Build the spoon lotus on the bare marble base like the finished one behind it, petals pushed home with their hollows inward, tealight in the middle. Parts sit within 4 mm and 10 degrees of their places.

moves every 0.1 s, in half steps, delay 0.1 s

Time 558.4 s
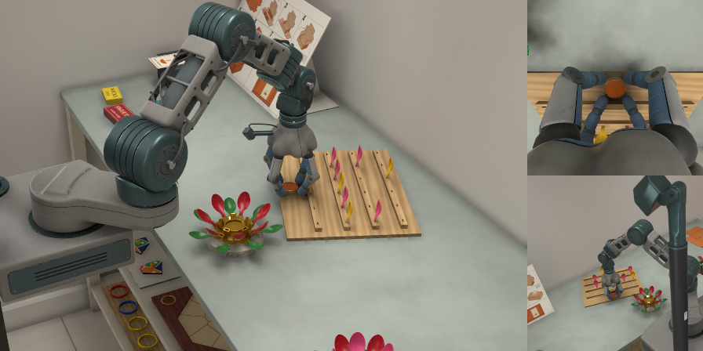C532 R521765666500600500564500577040t500471658i530500658m500530658r470500658e485654621

Rt500503498i495500498m500495498r505500498
Rt500503500i496500500m500497500r504500500
Rt500504500i498500500m500496500r504500500
Rt500501500i498500499m500498499r502500499
Rt500503498i493500497m500493497r506500497
Ri492500497
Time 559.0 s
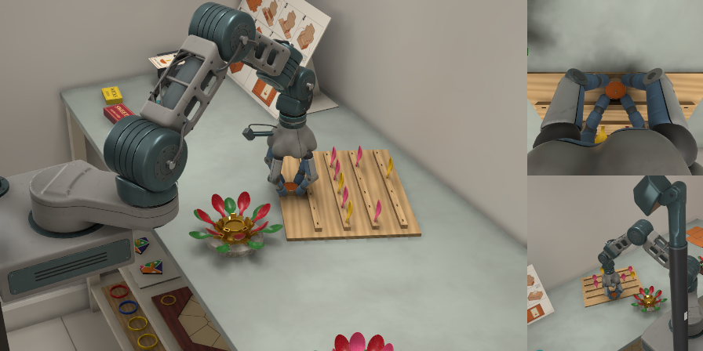C532 R521764666500600500564500577035t500473657i528500657m500527657r473500657e485654621

R500496500
R500490500
R500478500i494500498
R500468500
R500454500e489488482
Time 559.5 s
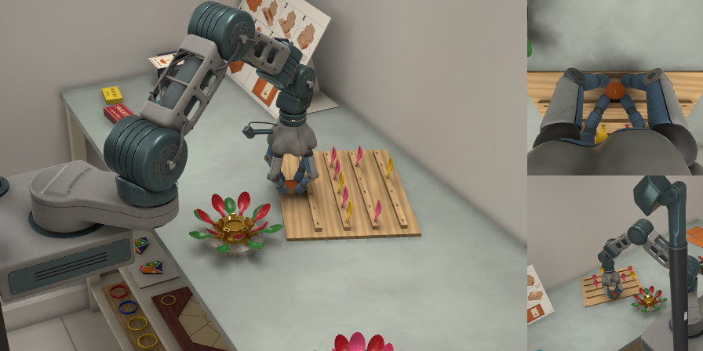C532 R521761666500600500564500577034t500473656i527500657m500527657r474500657e484652620

R497444497
R490432485
R479430467
R458442437
R441460411
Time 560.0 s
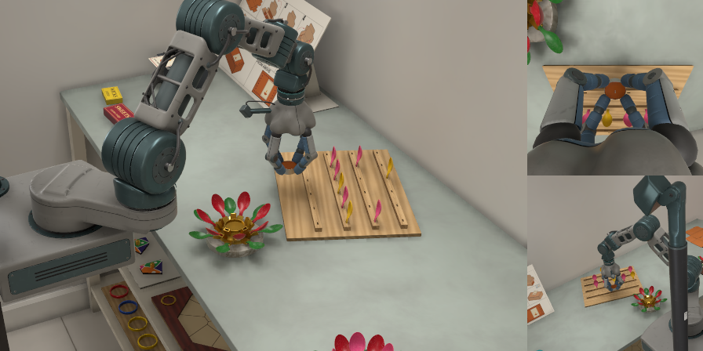C532 R517746661500600500564499577034t500473656i527500657m500527657r474500657e477643609

R432476398
R431486396
R429492395
R431498396
R435516403
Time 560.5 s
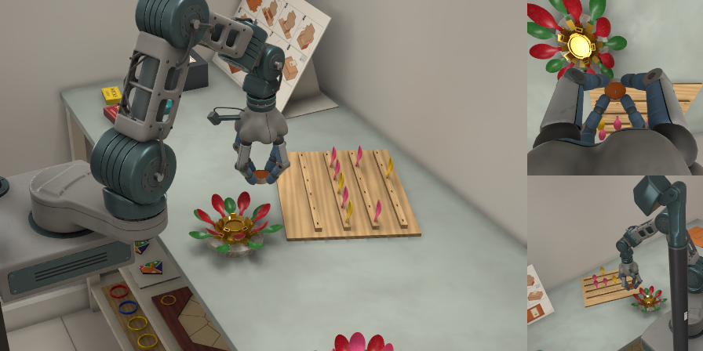C532 R500741634501600501564499577034t500473656i527500657m500527657r474500657e461633586

R443536416
R465550448
R485552479
R497534495
R500512500
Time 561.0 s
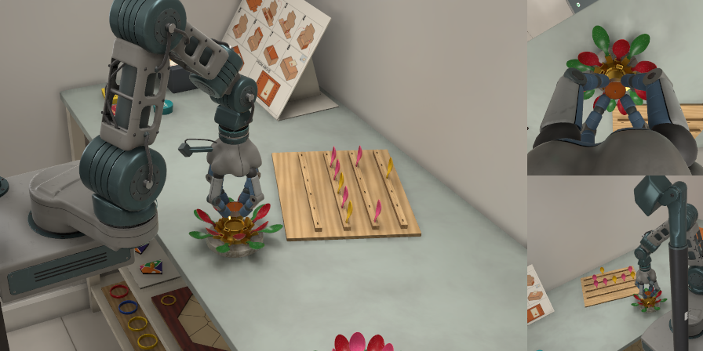C532 R490751620500600500564500577034t500473656i527500657m500527657r474500657e459633582

hold
hold
hold
R502506501
R504514501
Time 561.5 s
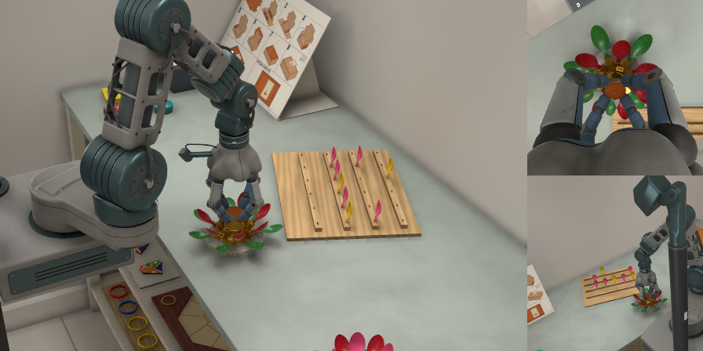C532 R490751620500600500564500577034t500473656i527500657m500527657r474500657e460633583

R504516501
R502514501
R500510500
R500508500
R500504500
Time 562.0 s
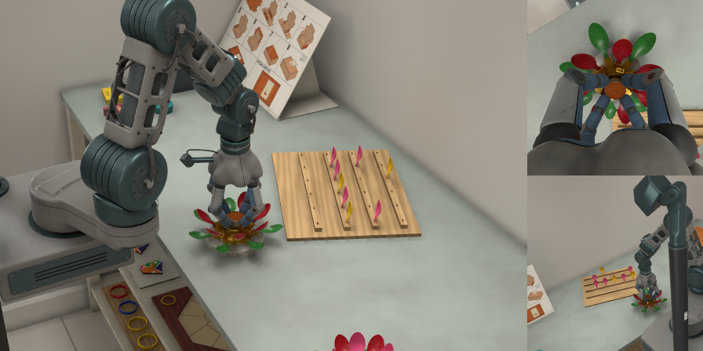C532 R491755620500600500564500577034t500473656i527500657m500527657r474500657e462634585

R498504499i495500498m500496499r504500499
Rt500501500i498500500m500499500r501500500
R501502498t500499500i501500500m500501500r498500500
R501498498t500498500i501500500m500501500
R501494498
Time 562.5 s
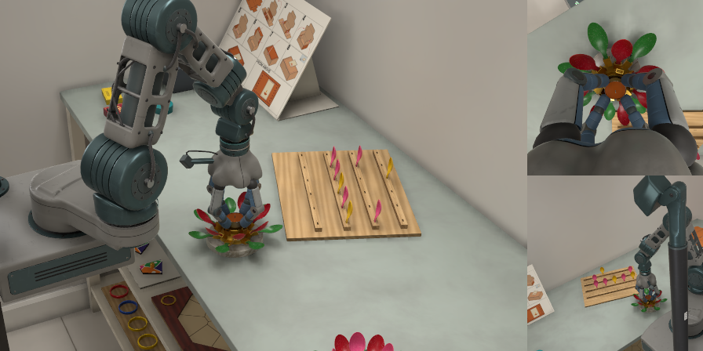C532 R491755620500600500564500577036t500473657i528500658m500528657r474500656e462634585

R501490498
R500486500
Rt500501500
Rt500500501i501500500m500501500r499500501
Rt500499501i502500500m500502500r498500501
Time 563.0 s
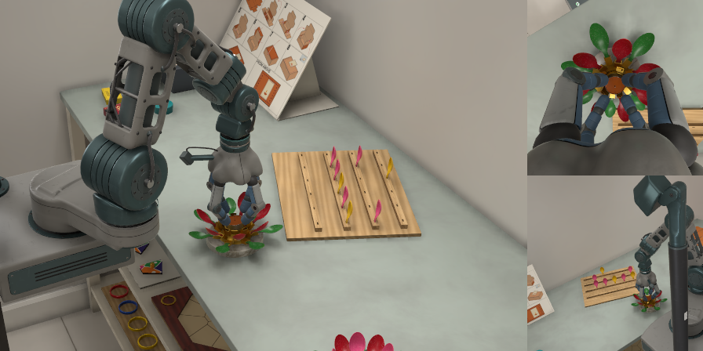C532 R491753620500600500564500577037t500472657i528500657m500528657r472500656e460633584

hold
Rt500499500
Rt500505500i490500500m500490500r510500500
Rt500507500r510500500
Rt500502499i497500499m500498499r502500499
Rt500507498i492500497m500493497r508500497
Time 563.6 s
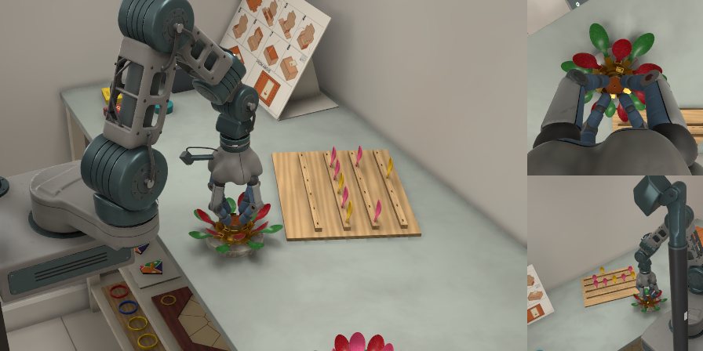C532 R491753620500600500564500577027t500476657i522500657m500522657r478500657e460633584

Rt500501500i498500500m500498500r502500500
Rt500505498i491500497m500491497r509500497
Rt500507497i487500495m500487495r512500495
Rt500502501i501500501m500501501r499500501
Rt500499501i500500501m500501501r499500501
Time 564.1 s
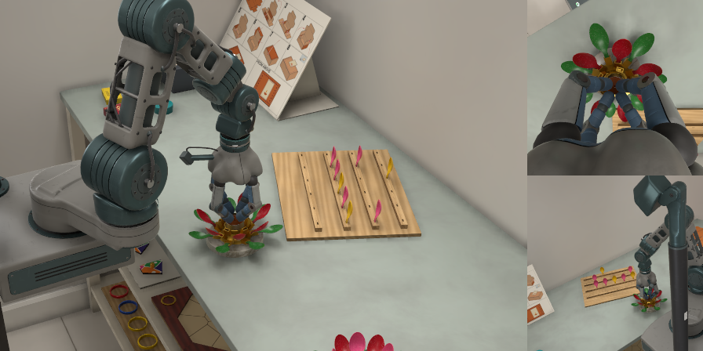C532 R491753620500600500564500577011t500483655i512500654m500513654r488500653e460633584

Rt500498503i507500504m500507504r493500504
Rt500501500i498500500m500498500r502500500
Rt500498501i503500502m500503502r497500502
Rt500500501
R500502500
R500504500i502500500
R500508500r499500500
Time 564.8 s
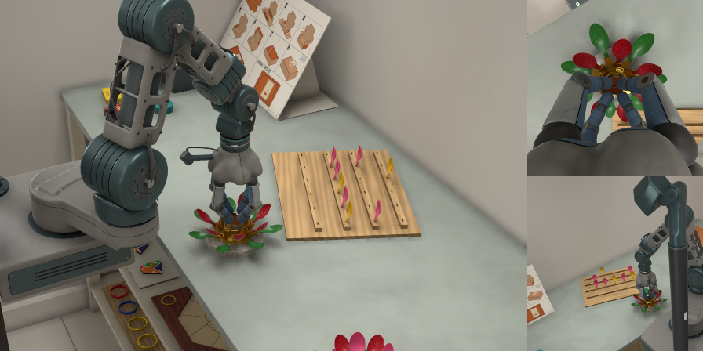C532 R491753620500600500564500577019t500481658i518500658m500519657r481500657e461634584

R500508500
R500508500
R500510500t500500499
R500510500
R500510500
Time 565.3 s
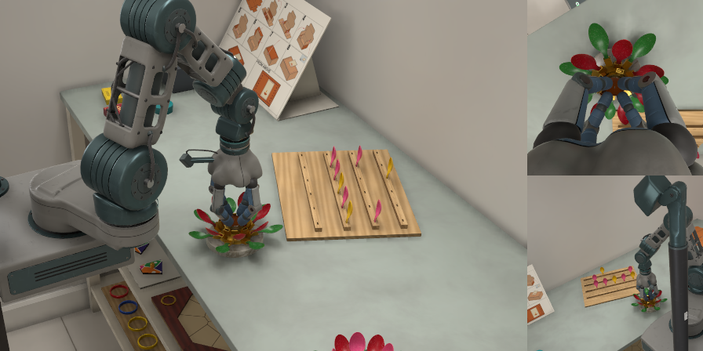C532 R491755620500600500564500577019t500481657i519500657m500519657r481500657e461634585

Ri501500501
Rm500501500
Rt500499501
Rr499500500
Rt500498501
hold
Rt500494501i507500502m500504500r496500500
Rt500493502i508500502
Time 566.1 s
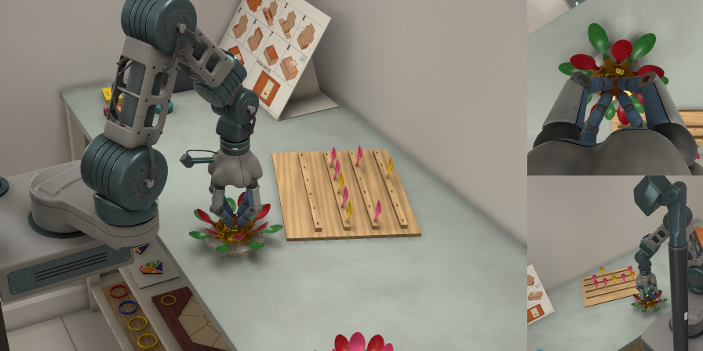C532 R491755620500600500564500577020t500481656i519500657m500520657r480500657e462634585

R501506498t500492502
R499500498t500492502i509500502
R499494498i501500500
R500482500t500499500i498500499
R500472500t500502500
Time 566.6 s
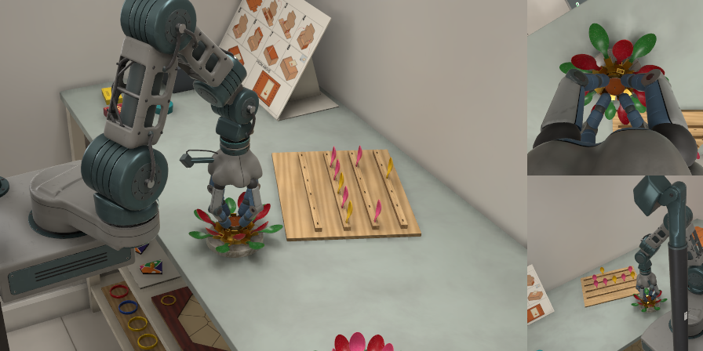C532 R491754620500600500564500577032t500473658i526500658m500524657r476500657e461634584

R499460502t500503499
R503450503t500503499
R517436507
R537430515499500498500t500501500
R573448534499500496500
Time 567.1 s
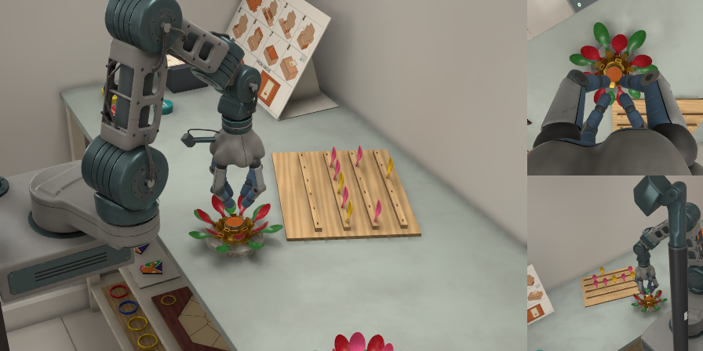C532 R494739621501600500564499577028t500476657i524500658m500524657r476500657e456631578

R606476550500500494500e553520547
R625496558500500494500
R628504555500500492500
R627510557501500490500
R625516558501500490500
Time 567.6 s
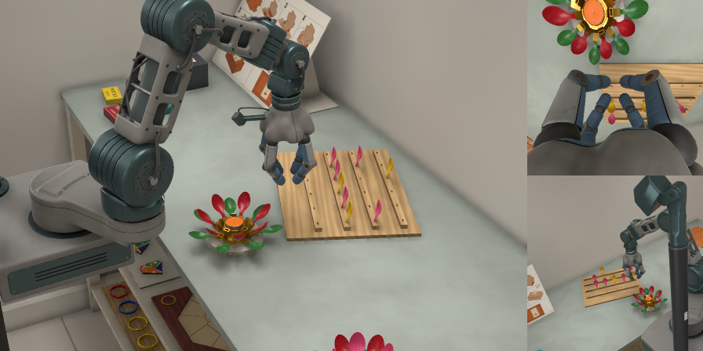C532 R524737635506600500564496577028t500476657i524500658m500524657r476500657e473638593

R623522555501500490500
R616530551501500490500
R583542537
R548548521
R521532508501500496500e516526509
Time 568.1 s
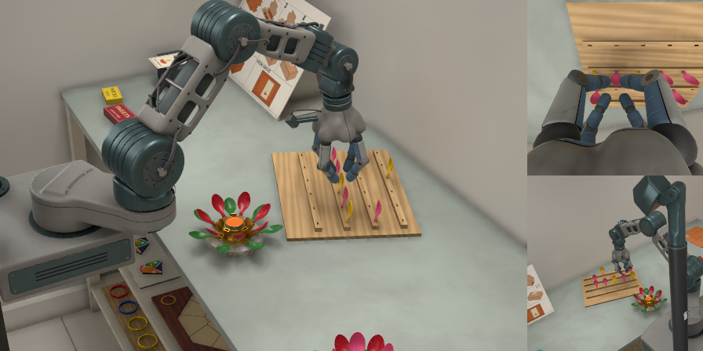C532 R549745646511599500564493577028t500476657i524500658m500524657r476500657e489649607

hold
R500502500
hold
hold
hold
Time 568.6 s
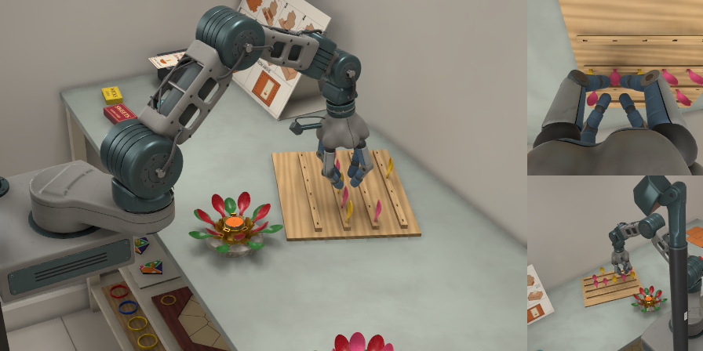C532 R549747647512599501563492577028t500476657i524500658m500524657r476500657e490651607

R501514498502500501500
R501528498
R503534497
R502532499t500505500i495500500m500495500r505500500
R504524501
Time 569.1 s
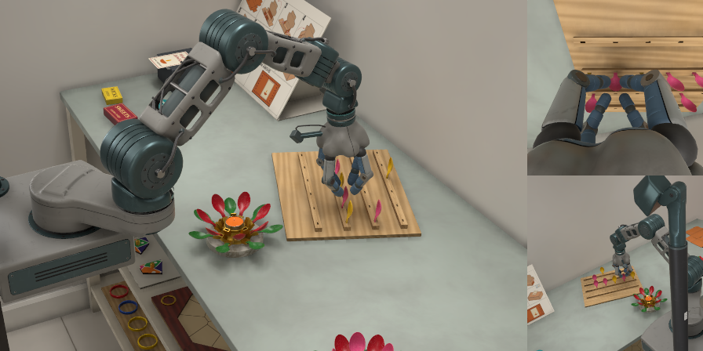C532 R550753646512599501564491577027t500477657i523500657m500523657r477500657e492653608

R502518501t500505500i495500500m500495500
R502508501t500505500i495500500m500495500r505500500
R500504500t500502499i496500499m500496499r504500499
R500502500t500505497i491500496m500492496r508500496
Rt500501499i498500499m500498499r502500499
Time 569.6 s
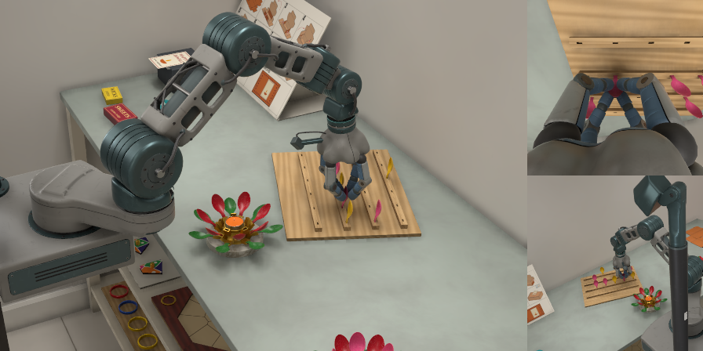C532 R550756646512599502564491577012t500484656i516500657m500516657r484500656e492654608

Rt500504499i495500498m500495498r505500498
Rt500504499i494500498m500494498r506500498
R498498499
Rm500494497r506500497
R498492499i496500498
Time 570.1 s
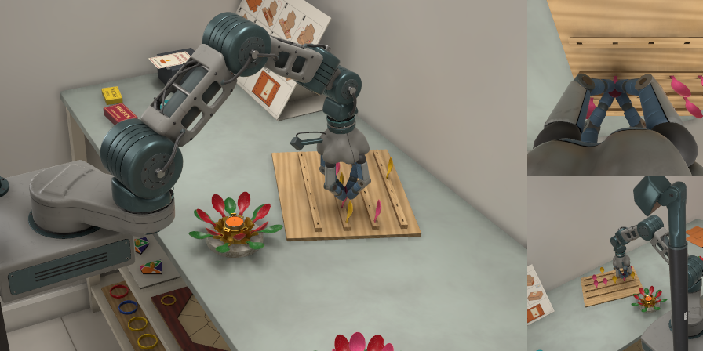C532 R550755646512599502564491577009t500486656i513500656m500514656r486500656e492654608

R498486499
R498474499
R499462502
R499452502
R496446499500502500500
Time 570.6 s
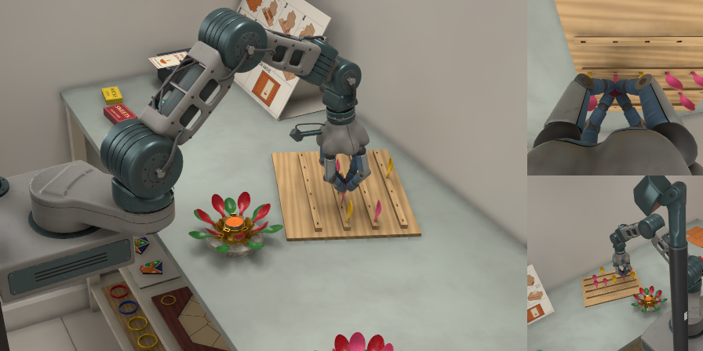C532 R550748647512599502563491577009t500486656i513500656m500514656r486500656e490651607

R481438486502512501500
R460436473506528502500
R428452456510552503500
R404476442513574504500
R399490441517588505500
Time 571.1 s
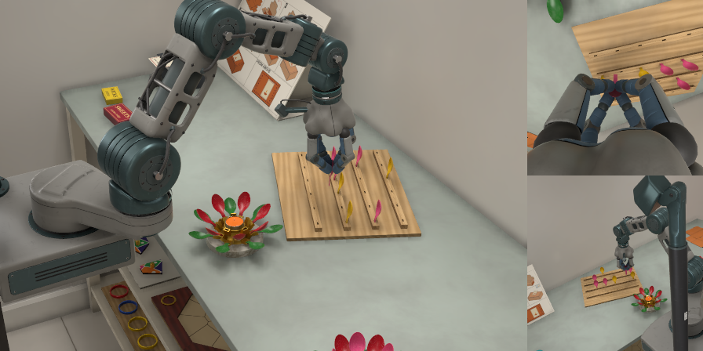C532 R536735638512599504586488550009t500486656i513500656m500514656r486500656e477639595

R404496442519594508500
R412500447518594510500
R413504447517594511500
R413504449517594513500
R413504447517594513500
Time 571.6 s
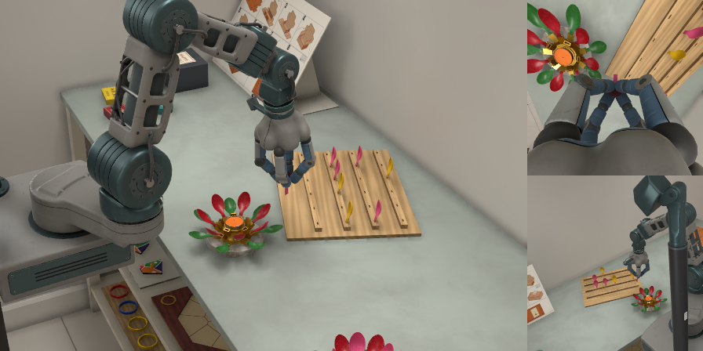C532 R513735624511599511594493467009t500486656i513500656m500514656r486500656e459631578

R412506447517594513500
R408510445516592515500
R403516442514588517500
R404524444512578514500
R432536463509554511500e463502470
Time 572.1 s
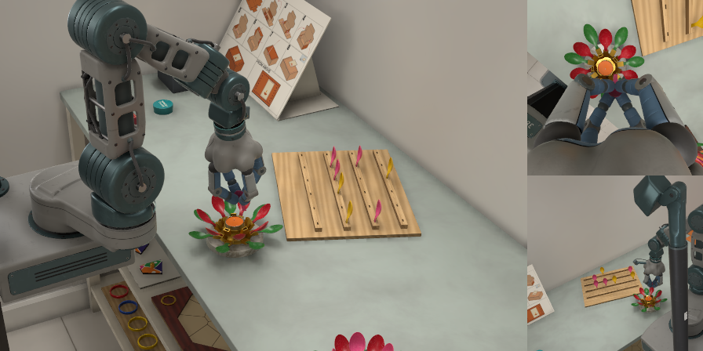C532 R489738609510598516542510410009t500486656i513500656m500514656r486500656e440629561

R467542486506530508500e494504505
R492532500501512504500
hold
R499502502
R502498501502500501500
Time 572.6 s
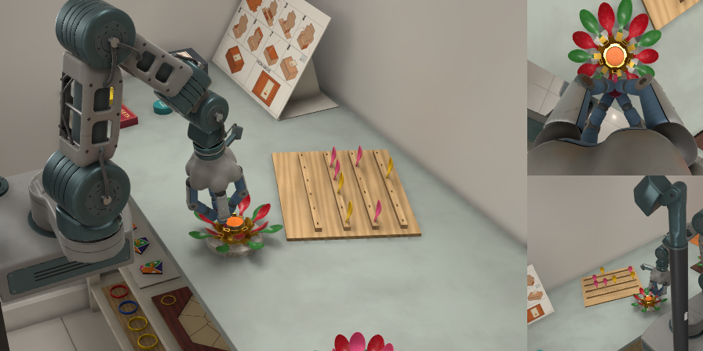C532 R484745608509598517529513405009t500486656i513500656m500514656r486500656e440630562

R500498500
hold
R503504503499500502500
R503510505498502506500
R502512507498502506500
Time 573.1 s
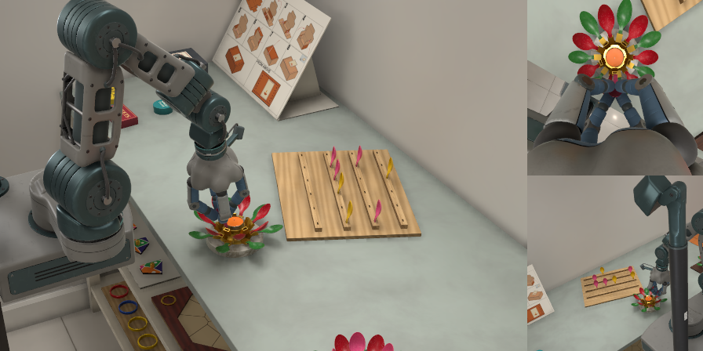C532 R484745608508598517528514405009t500486656i513500656m500514656r486500656e442630563

R501510504i497501498m499494497r505501498
R500506500i497501498m499494497r505501498e501506504
R500506500i497501498m499494497r505501497e499506504
R500506500i497501498m499494497r505501497
R501508502i497501498m499494497r505501497
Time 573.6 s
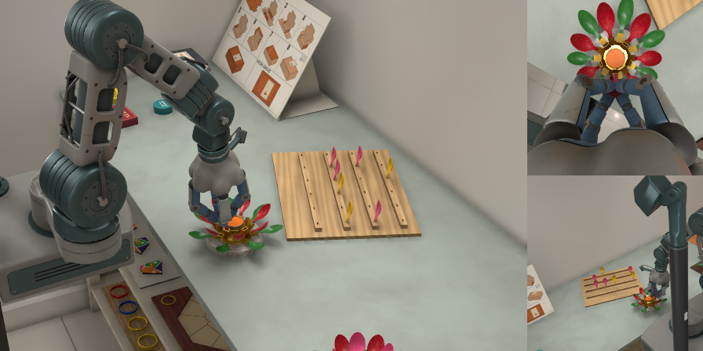C532 R484747609506598516528514405008t500487656i513500656m500514656r486500656e443631564

Ri497501499m499494498r505501498
R501504502i497501499m499494497r505501498
Ri497501499m499494497r505501498
Ri497501499m499494497r506501497
Ri496500498m500495498r505500498
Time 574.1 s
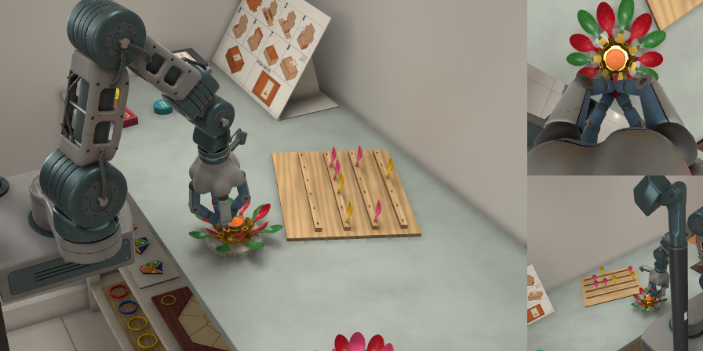C532 R484748609506598516527514405008t500487656i513500656m500514656r486500656e443632565

Rt500504498i493500496m500493496r507500496
R502502501498500501500t500509496i486500492m500485492r515500492
R501504502t500513493i480500488m500479487r521500487
R501506502t500512493m500479487
R501508502i481500488
R501512502
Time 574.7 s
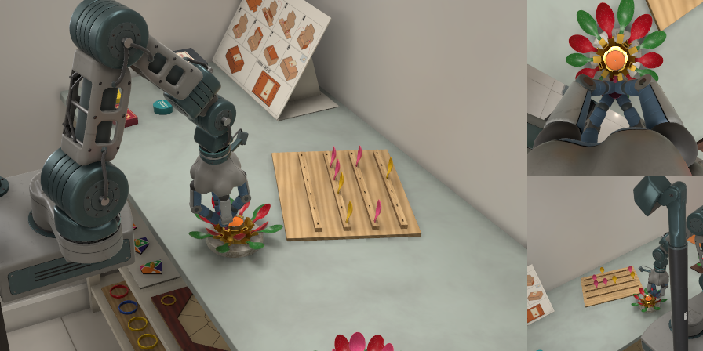C532 R485748609506599515527513405004t500489655i510500654m500513655r487500655e444632566

R501516502
R501518502i482500489
R501518502
R501514502
hold
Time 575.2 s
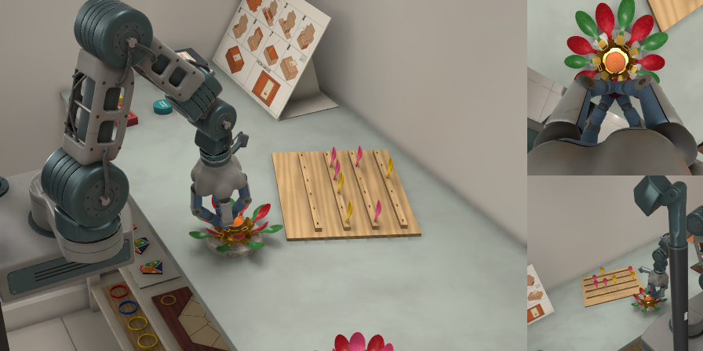C532 R485750610506599516528514405004t500489655i510500654m500512655r488500655e446632567

hold
Rt500505497i491500495m500489494r510500495
Rt500500501i501500500m500501500r499500500
R500510500t500498500i502500500m500502500r498500500
R500508500t500498500i502500500m500502500r498500500
R500502500
R500500500i501500500
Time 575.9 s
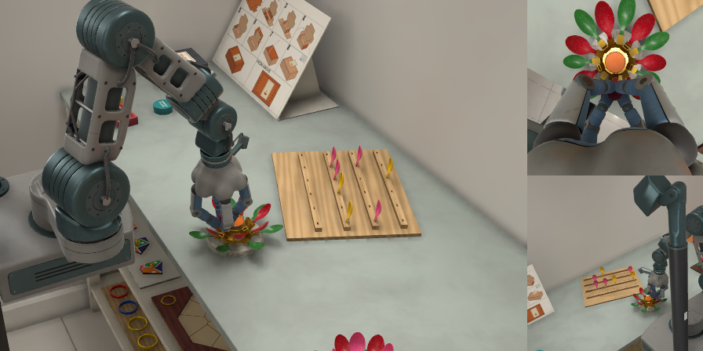C532 R485751610506599515527513405009t500488655i512500654m500516656r484500656e446633567

R500494500t500499500
R499486498m500499499
R497474495r502500499
R500462494t500494501i506500501m500503500r497500500
R516444501498490499500t500492502i509500502m500506501r494500501
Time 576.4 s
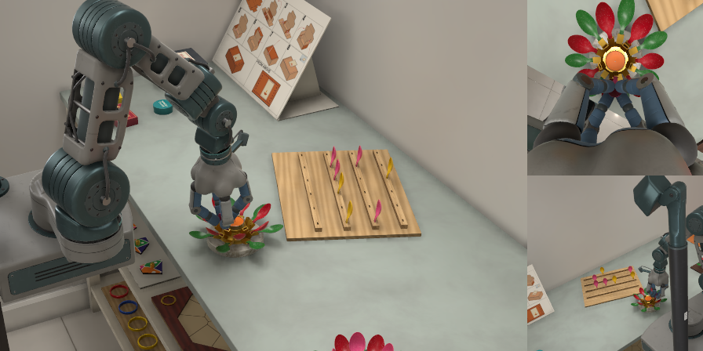C532 R485747609506599515527513405011t500486655i513500654m500516655r484500655e443631564

R539434508497476497500t500492502
R579450521494452492500i506500502m500505502r495500502
R611474533491430489500m500503501r497500501
R625494537487414488500t500499501
R623500536486406485500
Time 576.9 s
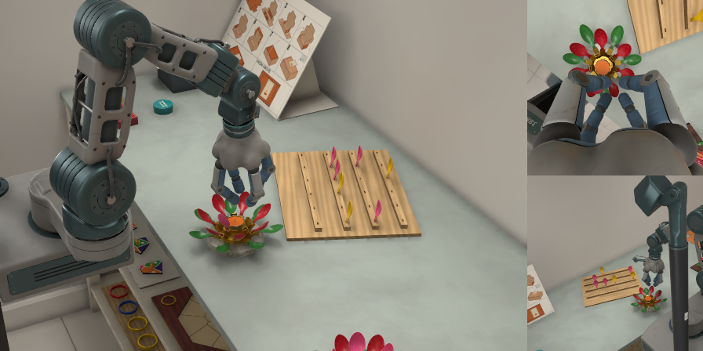C532 R503735614506599513563506422026t500478657i523500657m500523657r478500657e454633570

R613502535486402485500
R609504534486400485500e575536549
R609508534485400487500
R609510534484402489500
R614512536484402489500
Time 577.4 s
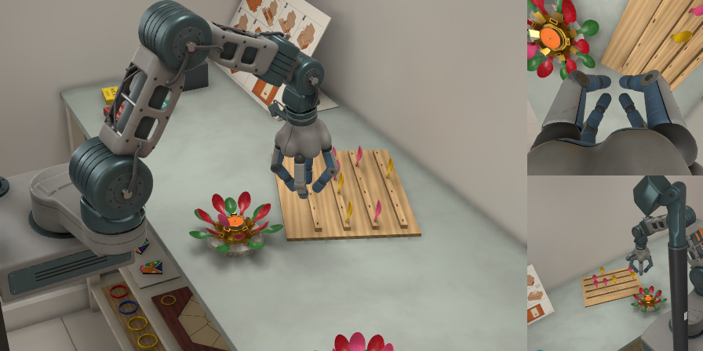C532 R532736623508599507600492500027t500477658i523500657m500523657r477500657e475642584

R618514537484404491500
R620518538486410492500
R616528537487422494500
R586540528491446495500
R550544515495470496500
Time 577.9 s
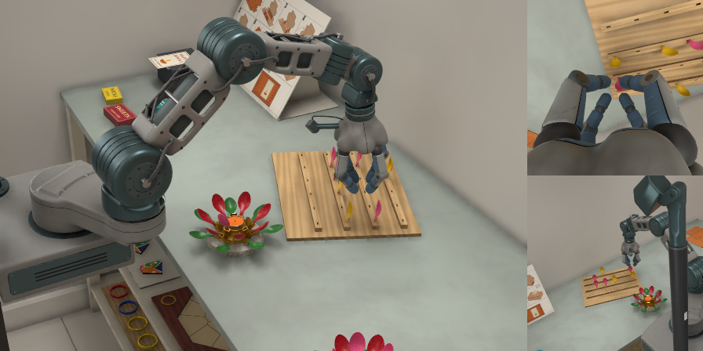C532 R562742632510599502570492571027t500477658i523500657m500523657r477500657e496656599

R520530504497488495500
R506512502e501510502
Re497508497
hold
hold
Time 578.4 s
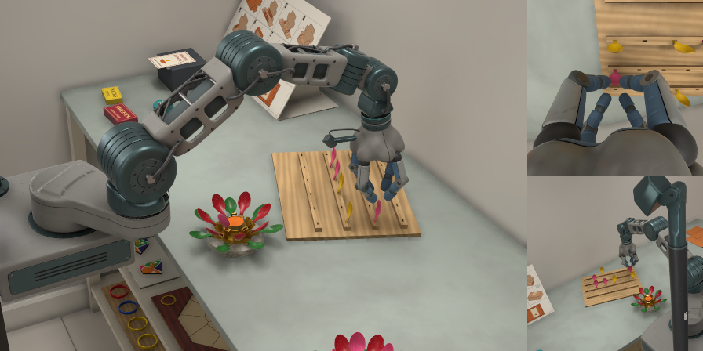C532 R566747633512599501563492577027t500477658i523500657m500523657r477500657e498660600

hold
R501514498502500501500
R502530499
R505536497
R504534501t500505500i496500500m500495500r504500500
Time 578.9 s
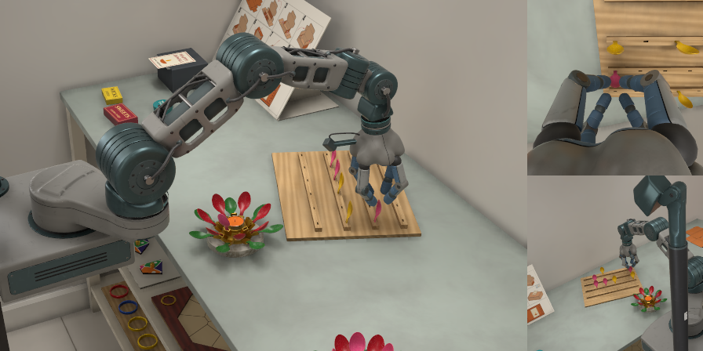C532 R567751633512599502564491577027t500477658i523500657m500523657r477500657e499662600

R504526501
R502518501t500506500i496500500r504500500
R500508500t500504500i496500500m500495500r505500500
R500504500t500501500i499500500m500499500r501500500
Rt500504498i494500498m500494498r506500498
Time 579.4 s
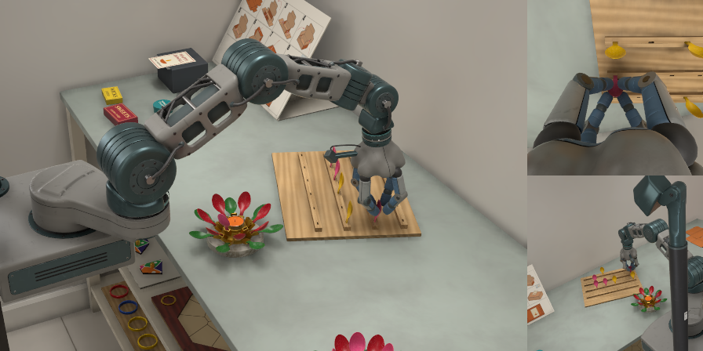C532 R567756633512599502564491577015t500484658i518500657m500517657r482500657e501664601

Rt500501500i498500500m500498500r502500500
Rt500503498i496500498m500496498r504500498
Rt500504498i497500498m500496498r504500498
R498498499
R496496499i497500499
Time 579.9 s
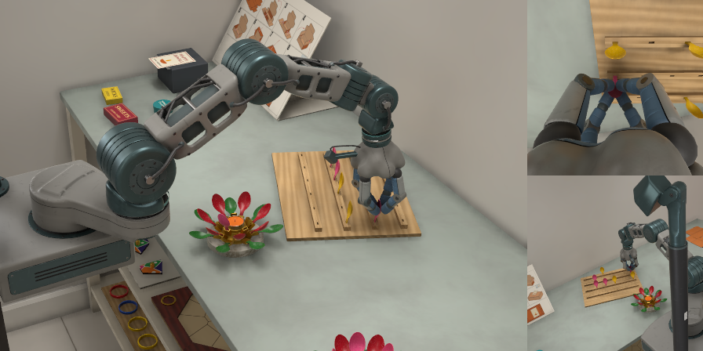C532 R567756633512599502564491577009t500486656i515500656m500515656r485500656e500664601

R496492499t500502500m500496498
R498486499
R498474499
R498464499t500502499
R500452500
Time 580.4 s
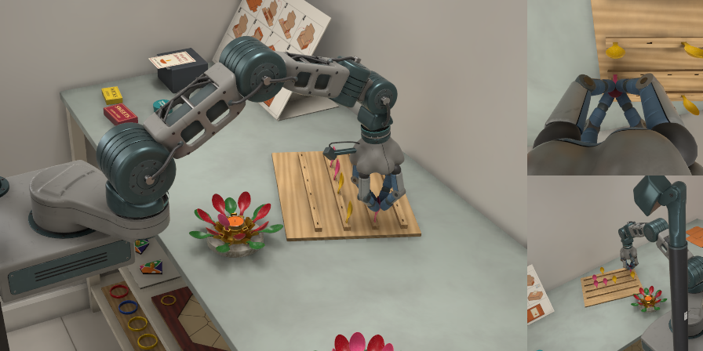C532 R566752633512599502564491577008t500487657i514500656m500514656r485500656e499661600

R498446499
R481438494502506501500
R458436486503512503500
R427450472506522508500
R403474463507534512500
